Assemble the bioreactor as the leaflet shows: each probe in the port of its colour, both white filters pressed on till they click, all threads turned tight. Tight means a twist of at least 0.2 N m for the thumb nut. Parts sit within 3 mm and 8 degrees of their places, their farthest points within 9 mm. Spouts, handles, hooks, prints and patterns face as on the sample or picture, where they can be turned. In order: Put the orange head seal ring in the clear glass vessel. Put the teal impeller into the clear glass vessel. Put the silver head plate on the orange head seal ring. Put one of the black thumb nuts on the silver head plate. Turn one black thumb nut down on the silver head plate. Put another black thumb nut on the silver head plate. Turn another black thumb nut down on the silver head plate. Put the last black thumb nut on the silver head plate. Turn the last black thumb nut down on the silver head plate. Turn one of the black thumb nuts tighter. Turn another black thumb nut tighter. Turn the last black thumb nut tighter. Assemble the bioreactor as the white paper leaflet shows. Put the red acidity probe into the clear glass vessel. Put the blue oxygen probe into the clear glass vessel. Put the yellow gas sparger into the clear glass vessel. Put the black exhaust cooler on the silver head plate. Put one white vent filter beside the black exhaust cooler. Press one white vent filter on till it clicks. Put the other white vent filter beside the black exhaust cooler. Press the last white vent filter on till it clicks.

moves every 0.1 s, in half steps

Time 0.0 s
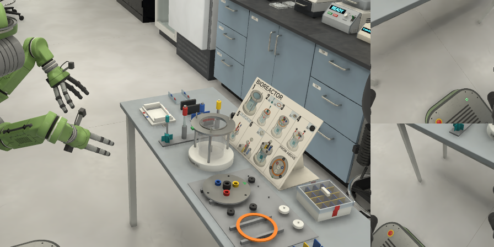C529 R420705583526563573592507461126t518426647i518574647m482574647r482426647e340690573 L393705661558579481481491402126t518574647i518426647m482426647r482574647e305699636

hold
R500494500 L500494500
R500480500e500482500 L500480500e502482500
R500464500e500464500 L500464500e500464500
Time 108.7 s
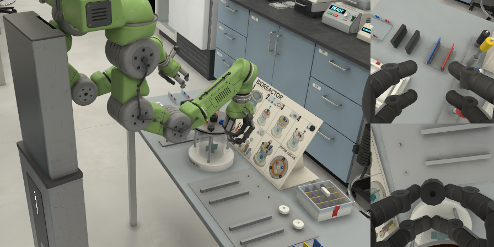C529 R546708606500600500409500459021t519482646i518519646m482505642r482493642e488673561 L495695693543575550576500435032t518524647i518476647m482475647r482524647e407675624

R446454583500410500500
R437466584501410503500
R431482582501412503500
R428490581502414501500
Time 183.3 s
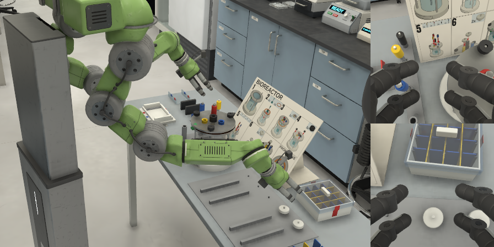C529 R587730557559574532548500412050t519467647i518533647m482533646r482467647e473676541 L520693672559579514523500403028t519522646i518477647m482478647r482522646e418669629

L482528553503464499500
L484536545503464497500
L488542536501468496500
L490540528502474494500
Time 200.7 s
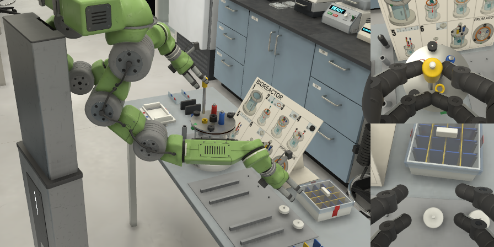C529 R587730558559574532548500412050t519467647i518533647m482533646r482467647e473676541 L514674642564575515523500403015t519515646i518484646m482494643r482505642e407664623

L500502494i501524489m500512494r500489494
Re500498500 L504506482501500503500t500484493i501524489e513510500
Re500496500 L506508477i501523490r500489495e519516500
L506508477501500503500i501523490m500511495e515514499
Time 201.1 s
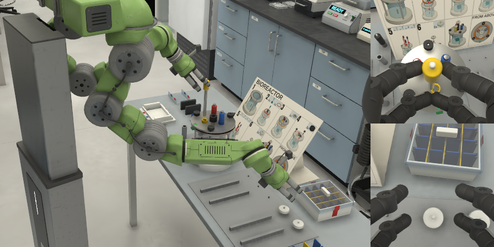C529 R587730558559574532548500412050t519467647i518533647m482533646r482467647e473676541 L516675639563576516523501403015t519515646i518484646m482494643r482506643e409665623

L501512484i501523490
L498514493i501523490
L496516499t500485494i501523490
L497516501i502523490r500490495
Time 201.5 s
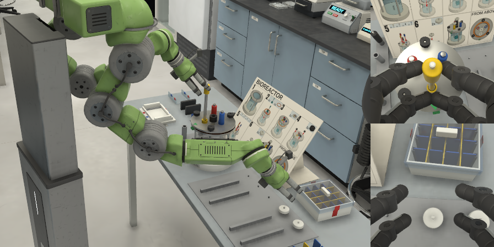C529 R587730558559574532548500412050t519467647i518533647m482533646r482467647e473676541 L516679637562577516523501403015t519515646i518484646m482494643r482505643e409667623

L497512501500500500500i502522490
L498506499i502522490m500511495
Lt499482492i502526488m500515493r500486493
Lt499479490i502530485m500518490r500482490
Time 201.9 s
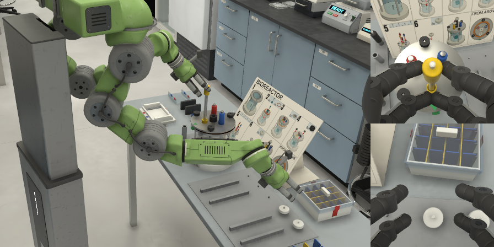C529 R587730557559574532548500412050t519467647i518533647m482533646r482467647e473676541 L516679637563576516523501403015t518515646i518484646m482495643r482505643e409667623

Lt500476488i502534482m500522487r500479487
Re500486500 L497514501t500473485i502539477m500526482r500474483e492492499
L497530501t500471483i501541473m500529479r500471480e485496499
Re500492500 L495552502i502541474m500529480e484510499
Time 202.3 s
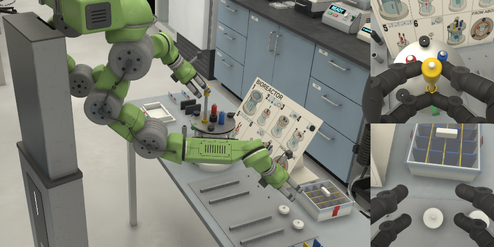C529 R587730557559574532548500412050t519467647i518533647m482533646r482467647e473674541 L516682637563576516523501403013t519514646i518484646m482495642r482505642e408666623

L496572501t500470483i502543472m500530479r500470479
L497582501t500469482i502545470m500532477r500468477
L497586501t499469481i502546469m500532476r500468476
L496580501i502545469
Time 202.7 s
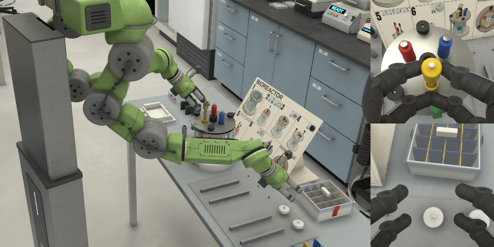C529 R586730557559574532548500412050t519467647i518533647m482533646r482467647e473674541 L516696637563576516524501403013t518514646i518484646m482495642r482505642e404671623

L496568501i502545469
L496556501i502545469
L497546501i502546468m500533475r500467476
L497540501i502547467r500467475
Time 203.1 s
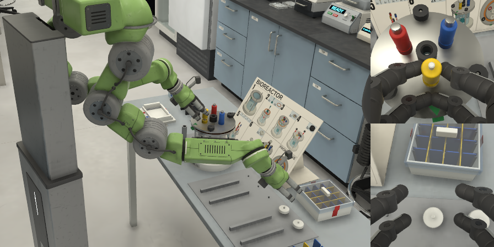C529 R586730557559574532548500412050t519467647i518533647m482533646r482467647e473674541 L516705637563576516523501403013t518513645i518484646m482495642r482505642e402673623

L495536502t500468481i502546468
L496528501i502546468
L496522501i502546468
Lt500469481i502546468
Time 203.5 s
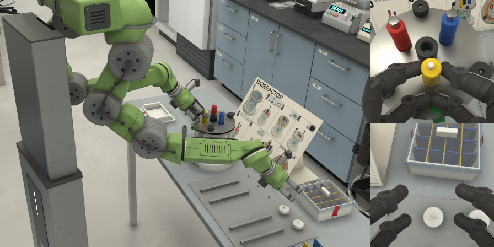C529 R586730557559574532548500412050t519467647i518533647m482533646r482467647e473674541 L516707637564575516524501403013t518513645i518484646m482495642r482505642e401674623

Li502546468
Li502546468
L496516501t500483493i501527488m500519490r500482490
L496508501t500500501i500501500m500501500r500499500
L497502501t500501500i500499500m500499500r500501500
L497498501t500501500r500501500
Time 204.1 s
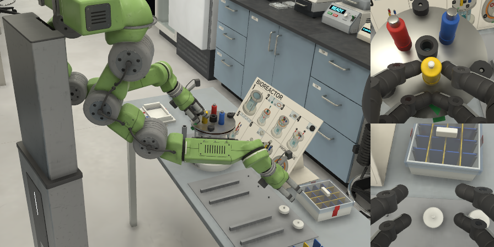C529 R587730557559574532548500412050t519467647i518533647m482533646r482467647e473674541 L516707637563576516523501403017t519515646i518482647m482493643r482506643e401674623

L497492501t500501499i500499499m500499499r500501499
L497492501t500502499i500499499m500498499r500502499
L496486499t500506500i500495500m500490502r500510502
L496472499t500507500m500488503r500512503
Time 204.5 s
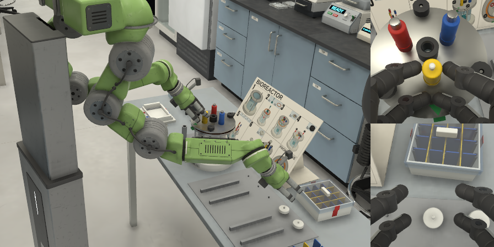C529 R587730558559574532548500412050t519467647i518533647m482533646r482467647e473674541 L516706637562577516523501403022t519519646i518480646m482490643r482510643e402673623

L499454502t500504501i500497501m500489503r500511503
L502438507m500493502r500507502
L512440525500498500500m500496501
L531458557501496498500r500503501
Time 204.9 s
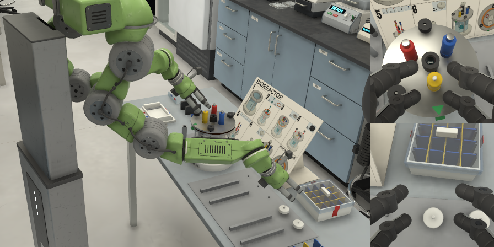C529 R587730558559574532548500412050t519467647i518533647m482533646r482467647e473674541 L517695639562577516524501403030t519523647i518477647m482479646r482521646e405670623

L544478581501496496500
L549492591502496494500
L551498592502496494500m500499500
L550500593502496494500
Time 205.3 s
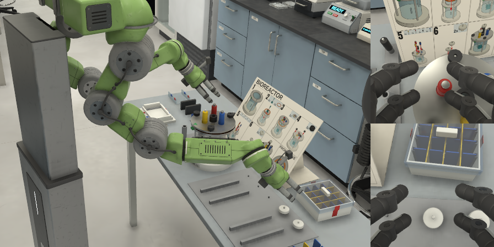C529 R587730558559574532548500412050t519467647i518533647m482533646r482467647e473674541 L528692657564575518527501404029t519523647i518477647m482478646r482522647e417670626

L550498593502496494500
L550498593502496494500
L549508591502496494500
L548522588502496494500
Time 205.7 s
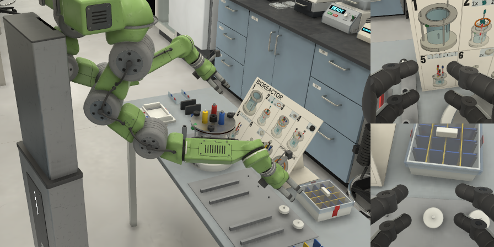C529 R587730558559574532548500412050t519467647i518533647m482533646r482467647e473674541 L539692677566572520529501404029t519523647i518477647m482478646r482522647e430668634

L543546578502496494500
L537568566503494492500
L528586554
L522590546502496494500
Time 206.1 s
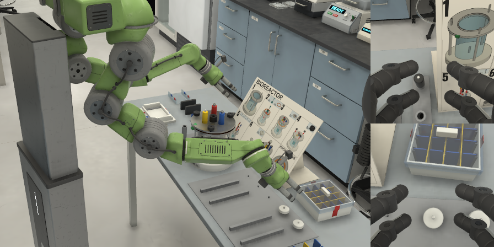C529 R587730558559574532548500412050t519467647i518533647m482533646r482467647e473674541 L548705692568570523532500405029t519523647i518477647m482478646r482522647e438669641

L520584539502496494500
L518574534502496494500
L514560526
L509544518501498496500
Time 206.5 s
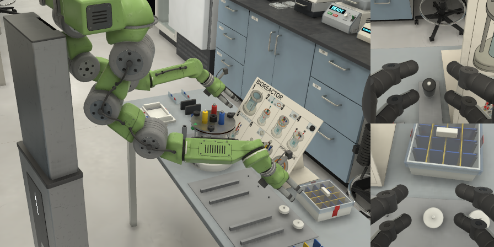C529 R587730558559574532548500412050t519467647i518533647m482533646r482467647e473674541 L552721700569568525534500406029t519523647i518477647m482478646r482522647e443671645

L503526510
L499510504
hold
hold
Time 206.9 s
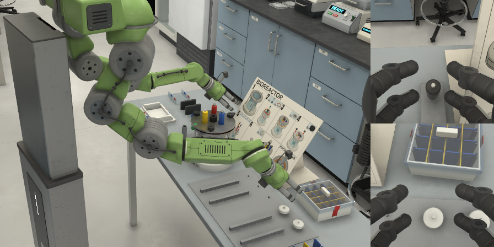C529 R587730558559574532548500412050t519467647i518533647m482533646r482467647e473674541 L553724701570567526535500406029t519523647i518477647m482478646r482522647e444671646

R502516501 L497514497t500503500i500497500m500497500r500503500
R505534504 L497530497m500496500r500504500
R507550504 L497544497r500503500
R509554505 L499548497t500501500
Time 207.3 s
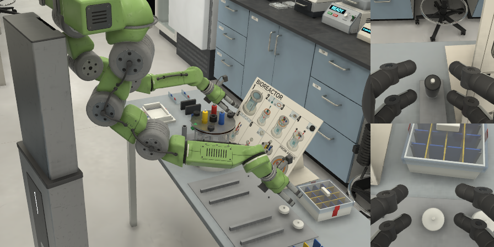C529 R588737558559574532548500412050t519467647i518533647m482533646r482467647e475675541 L553730701570567526535500406035t519525647i518475647m482474646r482526647e444672646

R505552504 L499550497
R501544503 L496546499
R497538501 L496538499
R498530499 L496530499
